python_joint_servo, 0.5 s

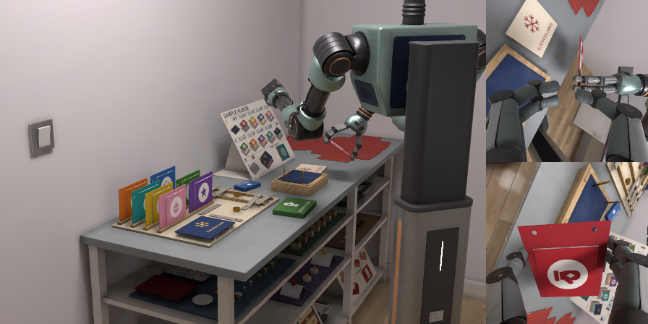R joints 29 -7 74 26 -91 -73, 598 -53 145, 14 54 -83, 15 81 56, 115, tips 0 -68 146, 12 63 147, -12 64 147. L joints 35 -1 73 42 -94 92, 622 68 216, 14 -68 -72, -17 -73 66, 20, tips 0 19 130, 12 -18 130, -12 -18 130. Torso joints 816. Base. Camera -1563 1029 741, 92 -29 -26, -30 -95 0
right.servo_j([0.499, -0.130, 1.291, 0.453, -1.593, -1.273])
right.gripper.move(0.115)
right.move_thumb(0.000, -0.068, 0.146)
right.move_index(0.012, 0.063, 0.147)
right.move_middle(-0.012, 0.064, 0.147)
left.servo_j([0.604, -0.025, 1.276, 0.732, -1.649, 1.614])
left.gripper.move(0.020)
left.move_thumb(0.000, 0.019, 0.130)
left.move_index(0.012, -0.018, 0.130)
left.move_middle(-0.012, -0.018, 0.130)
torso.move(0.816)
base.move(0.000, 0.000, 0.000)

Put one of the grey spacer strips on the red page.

right.servo_j([0.519, -0.179, 1.295, 0.188, -1.620, -0.939])
right.gripper.move(0.100)
right.move_thumb(0.000, -0.055, 0.149)
right.move_index(0.012, 0.053, 0.149)
right.move_middle(-0.012, 0.053, 0.149)
left.servo_j([0.631, -0.041, 1.226, 0.525, -1.791, 1.269])
left.move_thumb(0.000, 0.020, 0.130)
